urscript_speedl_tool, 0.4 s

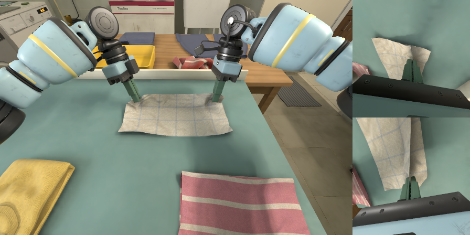R 129 309 366, -14 95 -27, 0 27 96, 2. L -132 309 365, 29 92 -26, 17 21 96, 2. Base. Head 0 48. Camera 1148, 0 74 67, 100 0 0

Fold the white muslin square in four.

speedl(in_tool([0.000, 0.000, 0.002, 0.00, 0.00, 0.00]), a=5) # right
rq_move(255) # right
speedl(in_tool([0.000, 0.001, 0.003, 0.00, 0.00, 0.00]), a=5) # left
rq_move(255) # left
set_base([0.000, 0.000, 0.000])
set_head([0.00, 0.00])
